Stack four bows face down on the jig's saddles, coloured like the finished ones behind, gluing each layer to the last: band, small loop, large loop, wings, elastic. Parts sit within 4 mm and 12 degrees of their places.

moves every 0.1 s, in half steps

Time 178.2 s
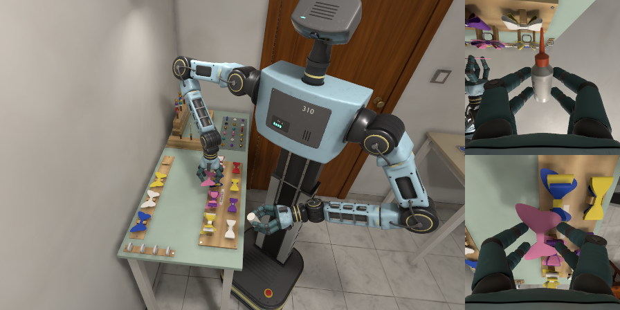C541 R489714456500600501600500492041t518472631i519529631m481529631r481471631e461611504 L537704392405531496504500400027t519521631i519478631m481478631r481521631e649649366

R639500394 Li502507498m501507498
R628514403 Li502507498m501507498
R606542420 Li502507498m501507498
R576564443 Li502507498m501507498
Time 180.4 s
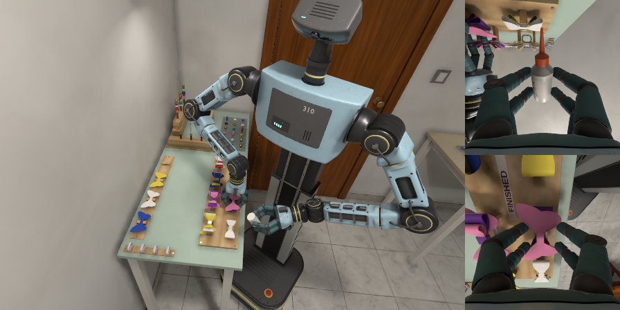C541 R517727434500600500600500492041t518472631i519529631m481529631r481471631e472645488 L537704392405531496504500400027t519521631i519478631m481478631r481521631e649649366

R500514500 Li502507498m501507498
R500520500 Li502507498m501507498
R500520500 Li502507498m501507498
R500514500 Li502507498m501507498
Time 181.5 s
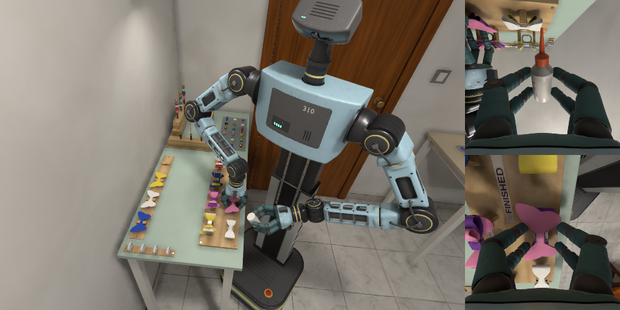C541 R517731433500600500600500492041t518471631i519529631m481529631r481471631e473646488 L537704392405531496504500400027t519521631i519478631m481478631r481521631e649649366

Rt500498500i500502500m500502500r500498500 Li502507498m501507498
Rt500496500i500504500m500504500r500496500 Li502507498m501507498
Rt500494500i500505500m500505500r500494500 Li502507498m501507498
Rm500505500 Li502507498m501507498
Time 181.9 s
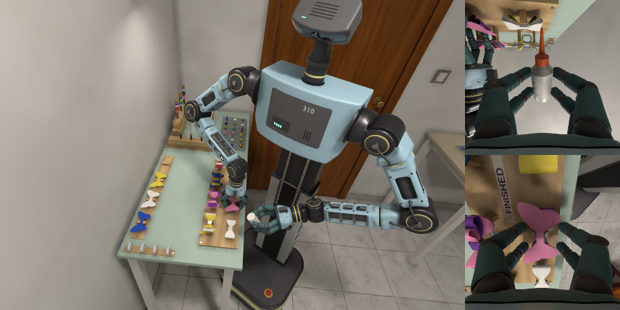C541 R517731433500600500600500492048t518468631i519532631m481531631r481468631e473646488 L537704392405531496504500400027t519521631i519478631m481478631r481521631e649649366

Ri500502500r500497500 Li502507498m501507498
Rm500502500 Li502507498m501507498
R502494502 Li502507498m501507498
R502478502 Li502507498m501507498
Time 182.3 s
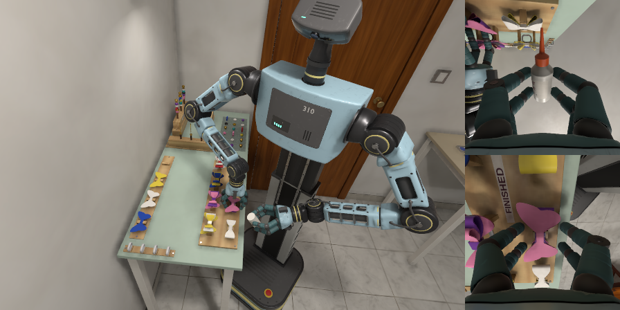C541 R517731433500600500600500492052t518465631i519534631m481534631r481465631e473646488 L537704392405531496504500400027t519521631i519478631m481478631r481521631e649649366

R498456502 L492500503500502500500i502507498m501507498
R493430505 L475504509500504500500i502507498m501507498
R469422514 L446510518500508500500i502507498m501507498
R427434530 L413518530500512500500i502507498m501507498
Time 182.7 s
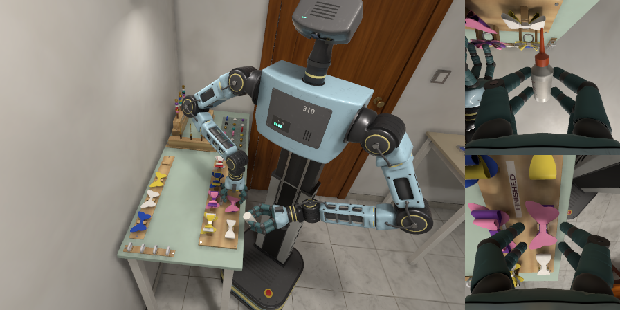C541 R515720435500600500600500492052t518465631i519534631m481534631r481465631e470642490 L531705394405531499501500400027t519521631i519478631m481478631r481521631e647651367

R389456547 L388524541500514500500i502507498m501507498
R362476558 L374526546500516500500i502507498m501507498e396560526
R352488563 L382524544500516500500i502507498m501507498
R348494565 L405518535500514500500i502507498m501507498
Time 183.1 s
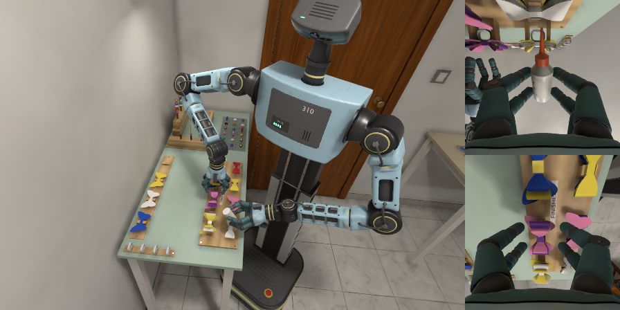C541 R493716444501600500600499492052t518465631i519534631m481534631r481465631e462623499 L512709401405531507493500400027t519521631i519477631m481478631r481521631e631661372

R348496563500500502500 L438512523i502507498m501507498
R350496563 L469508514i502507498m501507498
R350496563 L491504505i502507498m501507498
R350496563 Li502507498m501507498
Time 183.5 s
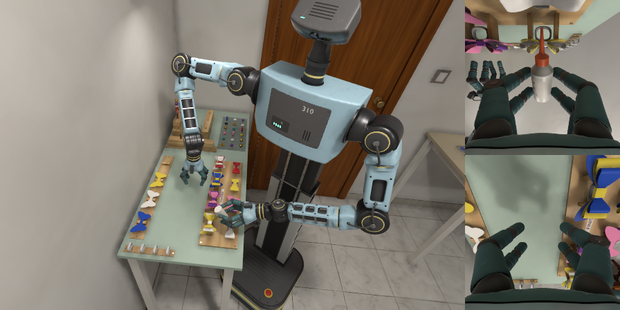C541 R468716454500600501600500492052t518465631i519534631m481535631r481465631e461605504 L506711403405531509490500400027t519521631i519477631m481478631r481521631e624664374

R348496563 Li502507498m501507498
R348496565 Li502507498m501507498
R350498565 Li502507498m501507498
R350498565 Li502507498m501507498
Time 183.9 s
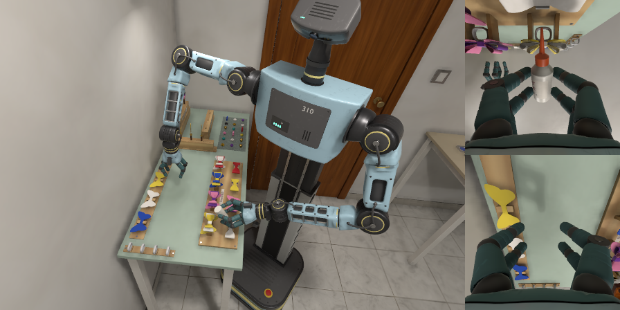C541 R443716465501600500600500492052t518465631i519534631m481535631r481465631e461599505 L505711403405531509490500400027t519521631i519477631m481478631r481521631e624664374

R364514558 Li502507498m501507498
R390542545 Li502507498m501507498
R427564530 Li502507498m501507498
R464568518 Li502507498m501507498
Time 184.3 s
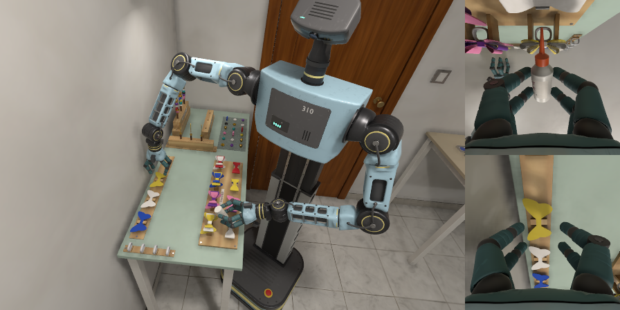C541 R425723472501600500600499492052t518465631i519534631m481534631r481465631e460605503 L506711403405531509490500400027t519521631i519477631m481478631r481521631e624664374

R489556509 Li502507498m501507498
Li502507498m501507498
Li502507498m501507498
R504504500 Li502507498m501507498
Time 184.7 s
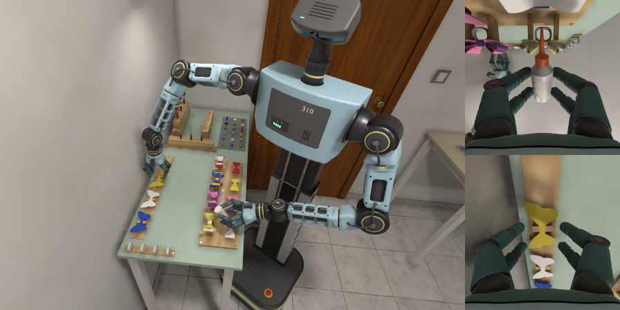C541 R424728473500600500600500492052t518465631i519534631m481535631r481465631e460612501 L506711403405531509490500400027t519521631i519477631m481478631r481521631e624663374

Li502507498m501507498
Li502507498m501507498
R504500500 L502500500i502507498m501507498
R506508497 L504508500i502507498m501507498
R507520495 L506518499i502507498m501507498
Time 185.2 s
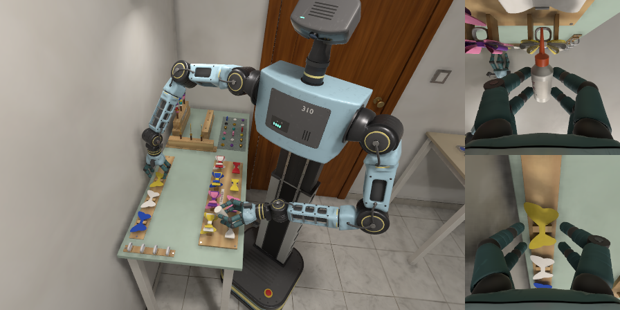C541 R424729473500600500600500492052t518465631i519534631m481535631r481465631e460612501 L506711403405531509490500400027t519521631i519477631m481478631r481521631e624664374

R507532495 L506526499i502507498m501507498
R506538495 L504526500i502507498m501507498
R504536498 L502518500500502500500i502507498m501507498
R504532500 L502510502i502507498m501507498
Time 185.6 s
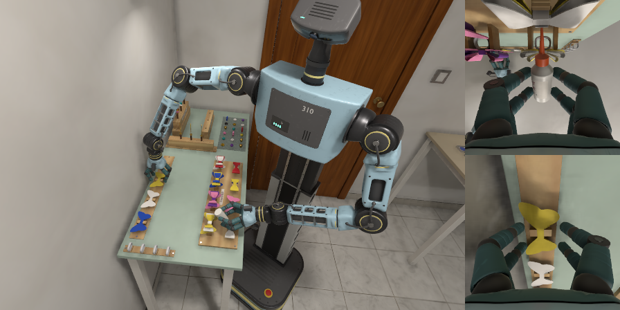C541 R425735472500600500600500492052t518465631i519534631m481535631r481465631e461618499 L506715403405531509490500400027t519521631i519477631m481478631r481521631e623664374

R504520500 Li502507498m501507498
L504500502500500500500i502507498m501507498
Li502507498m501507498
Li502507498m501507498
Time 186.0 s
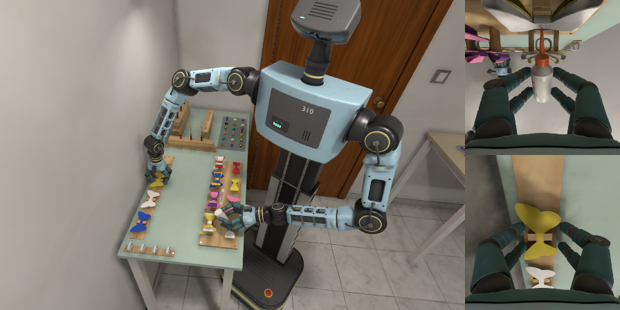C541 R425737472500600500600500492052t518465631i519534631m481535631r481465631e461620499 L506715403405531510490500401027t519521631i519477631m481478631r481521631e622664374

Li502507498m501507498
Li502507498m501507498
Li502507498m501507498
Li502507498m501507498
L504500500i502507498m501507498
Li502507498m501507498
R504498500 Li502507498m501507498
Li502507498m501507498
Li502507498m501507498
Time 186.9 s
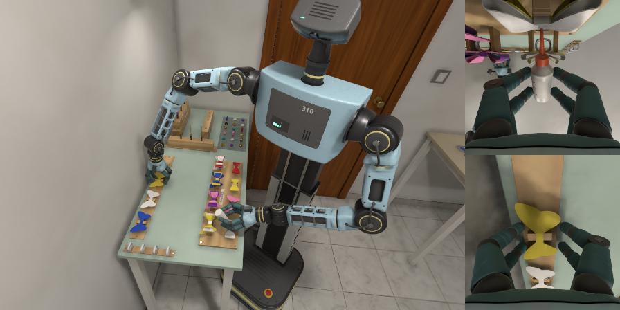C541 R425737472500600500600500492052t518465631i519534631m481535631r481465631e461620499 L506716403405531510490500401027t519521631i519477631m481478631r481521631e622664374

Li502507498m501507498
Li502507498m501507498
Rt500505500i500495501m500495500r500505500 Li502507498m501507498
R500496502 Li502507498m501507498
Rt500505500m500495500r500505500 Li502507498m501507498
Rt500505500i500495500m500495500r500505500 Li502507498m501507498
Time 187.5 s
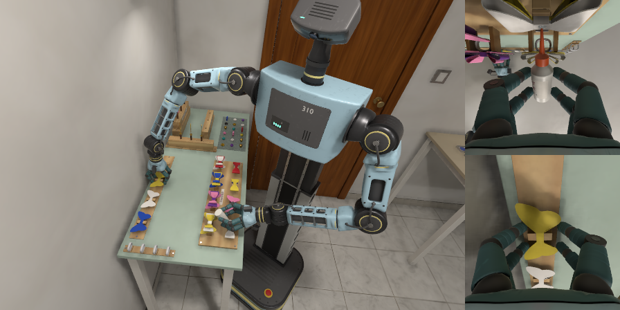C541 R425737472500600500600500492044t518470631i519530631m481531631r481469631e461620499 L506716403405531510490500401027t519521631i519477631m481478631r481521631e622664374

Rt500505500i500494500m500495500r500505500 Li502507498m501507498
Rt500501500i500499500m500499500r500501500 Li502507498m501507498
Rt500502499i500496499m500496499r500504499 Li502507498m501507498
Li502507498m501507498
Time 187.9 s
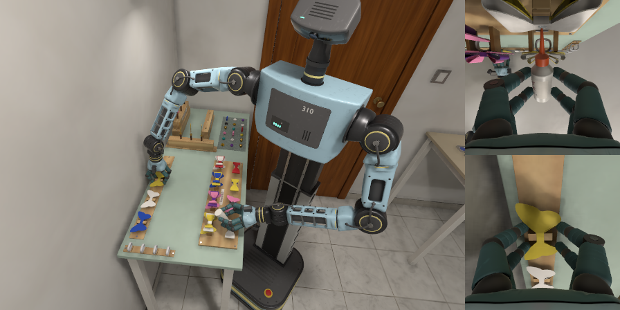C541 R425737472500600500600500492041t518472631i519528632m481529631r481471632e461620499 L506716403405531510490500401027t519521631i519477631m481478631r481521631e622664374

Li502507498m501507498
Li502507498m501507498
R502490500 L502490500i502507498m501507498
R502476500 L504474500i502507498m501507498
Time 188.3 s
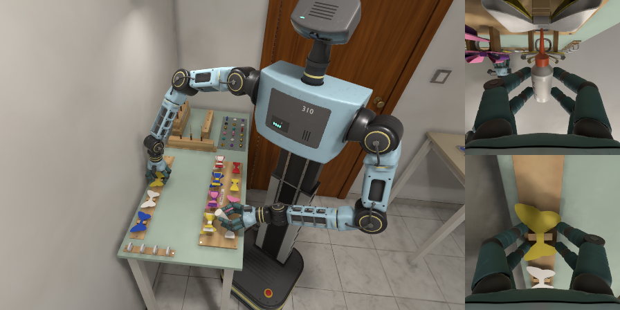C541 R425737472500600500600500492039t518472631i519528631m481529631r481472631e461620499 L506716403405531510490500401027t519521631i519477631m481478631r481521631e623664374

R502452500 L517458492500498500500i502507498m501507498e535492508
R504428500 L548450478500494500500i502507498m501507498
R515406492 L582454461500488500500i502507498m501507498
R539394473 L613466445500484502500i502507498m501507498
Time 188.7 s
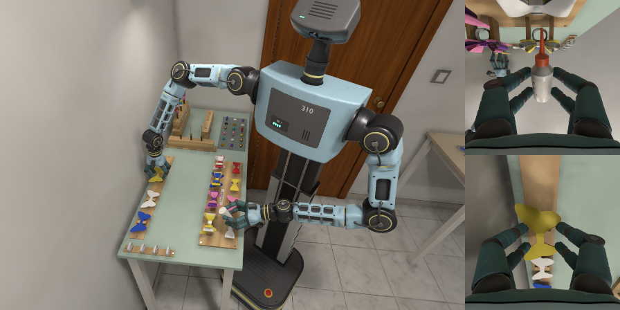C541 R425727472500600501600501492039t518472631i519528631m481529631r481472631e460611502 L512709400405532507492500400027t519521631i519478631m481478631r481521631e631661374

R571402448 L630478437500482502500i502507498m501507498
R602430424 L639484432500480502500i502507498m501507498
R624462407 L637486432500480502500i502507498m501507498
R635484398 L630488437500482502500i502507498m501507498
